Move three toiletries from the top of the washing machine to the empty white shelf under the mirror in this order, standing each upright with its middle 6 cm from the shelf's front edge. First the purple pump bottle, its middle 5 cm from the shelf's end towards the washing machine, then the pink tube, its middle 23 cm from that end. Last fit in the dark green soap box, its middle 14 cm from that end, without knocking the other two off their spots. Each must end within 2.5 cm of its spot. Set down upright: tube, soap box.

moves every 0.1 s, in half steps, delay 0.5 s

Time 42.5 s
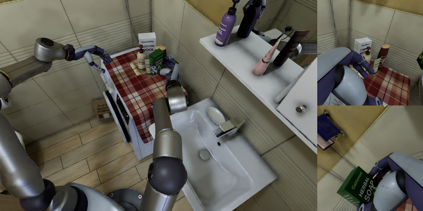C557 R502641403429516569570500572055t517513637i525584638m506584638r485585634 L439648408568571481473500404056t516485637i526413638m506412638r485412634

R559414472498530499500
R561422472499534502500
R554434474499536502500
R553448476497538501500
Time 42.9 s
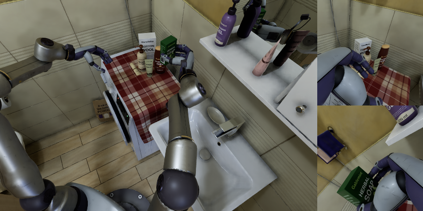C557 R516618398432517571572501569055t517513637i525584638m506584638r485585634 L439648408568571481473500404056t516485637i526413638m506412638r485412634

R550460477500540500500
R548470479500538500500
R543480479500538500500
R541486479500538500500
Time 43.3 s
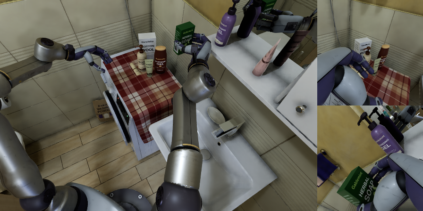C557 R529600392450518585586502551055t517513637i525584638m506584638r485585634 L439648408568571481473500404056t516485637i526413638m506412638r485412634

R541492479498538499500
R541496480499538497500
R537498479501538498500
R537500479501538498500
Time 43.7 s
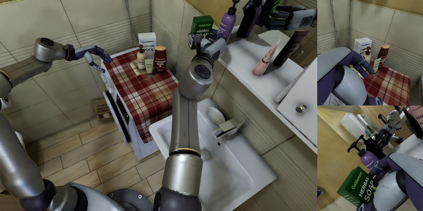C557 R541592387476519595597502524055t517513637i525584638m505584638r485585634 L439648408568571481473500404056t516485637i526413638m506412638r485412634

R537504479501538498500
R536508481503538499500
R536510481503538499500
R537514485503538499500
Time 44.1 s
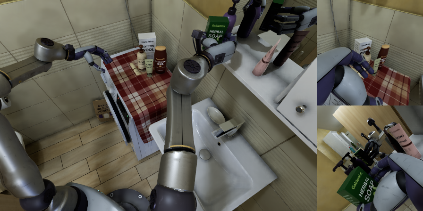C557 R552590383505519598600501495055t517513637i525584638m505584638r485585634 L439648408568571481473500404056t516485637i526413638m505412638r485412634

R538520494502534501500
R539526503500530500500
R530524511500520500500
R518518515
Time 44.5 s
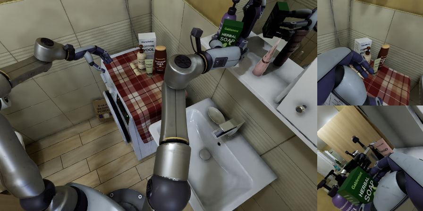C557 R561590377533517593594500467055t517513637i525584638m506584638r485585634 L439648408568571481473500404056t516485637i526413638m505412638r485412634

R509510510
R505504504500502500500
hold
hold
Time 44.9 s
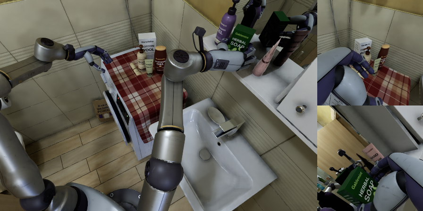C557 R571594376554516583584500445055t517513637i525584638m505584638r485585634 L439648408568571481473501404056t516485637i526413638m506412638r485412634

hold
R499504504
R498506506
R498508506
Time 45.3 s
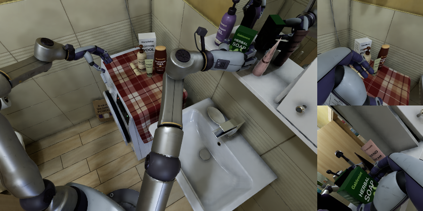C557 R573595377556516581582500443055t517513637i525584638m506584638r485585634 L439648408568571481473500404056t516485637i526413638m506412638r485412634

R499508502
R501508498
R501510498
R502500501
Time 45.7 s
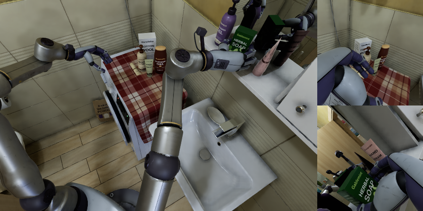C557 R572596378556516581582500443055t517513637i525584638m505584638r485585634 L439648408568571481473500404056t516485637i526413638m506412638r485412634

R501498503
hold
hold
hold
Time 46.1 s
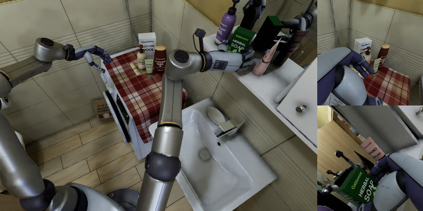C557 R572597378556515581582500443055t517512637i525584638m505584638r485585634 L439648408568571481473500404056t516485637i526413638m506412638r485412634

R500500500
Rt500514499i500492499m500495499r500498500
Rt501500500i500501500m500499500r500499500
Rt500499500m500501500r500501500
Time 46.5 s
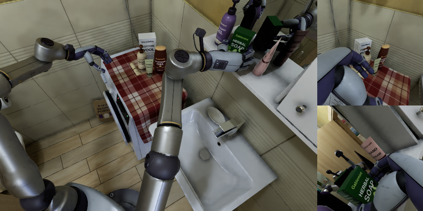C557 R572597378556516581582500443055t517512637i525584638m505584638r485585633 L439648408568571481473500404056t516485637i526413638m505412638r485412634

Rt500499500i500502500m500502500r500502500
Rt500499500i500502500m500502500r500503500
Rt500499500i500503500m500503500r500503500
Rt500494500i501509500m500510500r499510500
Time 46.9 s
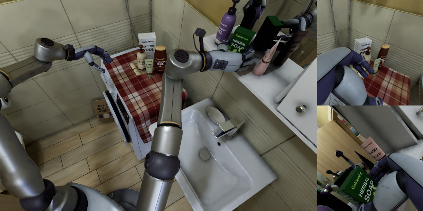C557 R572597378556516581582500443056t517512637i525584638m506584638r485585634 L439648408568571481473500404056t516485637i526413638m505412638r485412634

Rt500495500
Rt499498500
Rt499502500
hold
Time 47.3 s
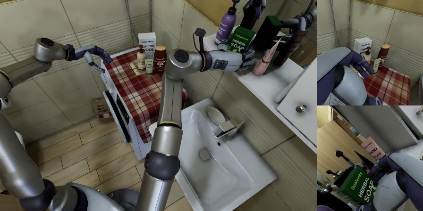C557 R572597378556516581582500443062t517509637i526587638m506587638r485587634 L439648408568571481473500404056t516485637i526413638m505412638r485412634

hold
R494498492497498501500t500495500i501506500m500506500r499506500
R486498480495498502500t500489500i501512500m500511500r499512500
R475494464492498504500t500488500i501512500m500512500r499511500
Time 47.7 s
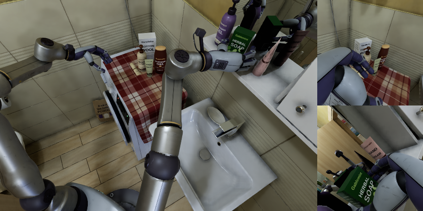C557 R572597378556516581582500443075t517505637i527595638m505596638r484596634 L439648408568571481473500404056t516485637i526413638m506412638r485412634

R463494453489496507500r499507500
R450492436488494511500
R443494427485494512500
R442492424484494509500
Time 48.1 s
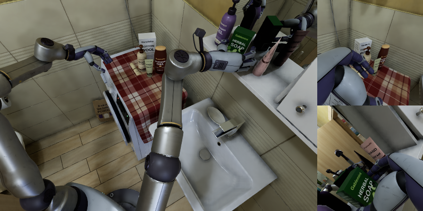C557 R571597377555517582583500444080t516503637i527599638m505600638r484600634 L439648408568571481473500404056t516485637i526413638m505412638r485412634

R447494435484494509500
R460496450488496509500
R471498467492498506500
R485500482
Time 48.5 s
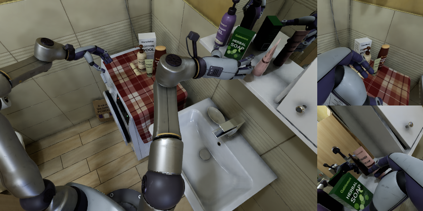C557 R562596365552526582584500446100t516493637i528609638m505610638r483609634 L439648408568571481473500404056t516485637i526413638m506412638r485412634

hold
hold
hold
hold
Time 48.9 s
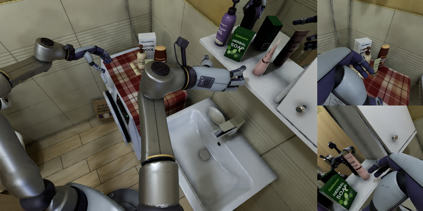C557 R553595353548535581586500449100t516493637i528609638m505610638r483610634 L439648408568571481473500404056t516485637i526413638m506412638r485412634

hold
hold
hold
hold
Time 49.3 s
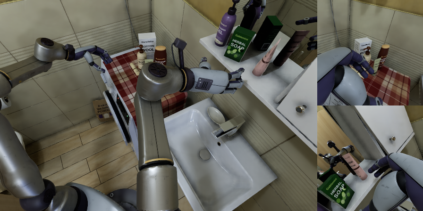C557 R551595351547537580586500449100t516493637i528609638m505610638r483610634 L439648408568571481473500404056t516485637i526413638m505412638r485412634

hold
hold
hold
hold
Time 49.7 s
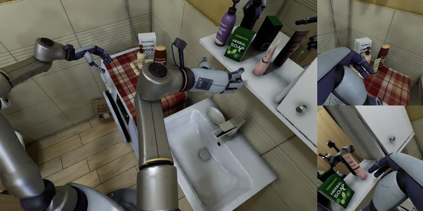C557 R551595351547537580586500449100t516493637i528609638m505610638r483610634 L439648408568571481473500404056t516485637i526413638m505412638r485412634

hold
hold
hold
hold
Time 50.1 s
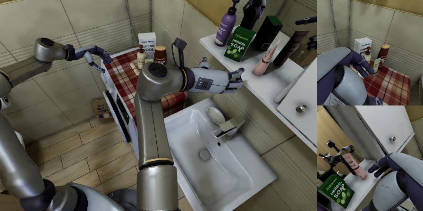C557 R551595351547537580586500449100t516493637i528609638m506610638r483610634 L439648408568571481473500404056t516485637i526413638m505412638r485412634

hold
hold
hold
hold
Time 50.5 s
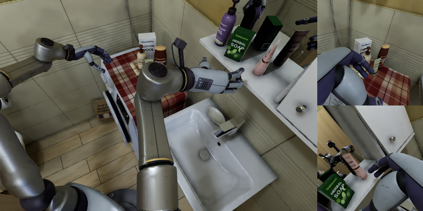C557 R551595351547537580586500449100t516493637i528609638m506610638r483610634 L439648408568571481473500404056t516485637i526413638m506412638r485412634

done
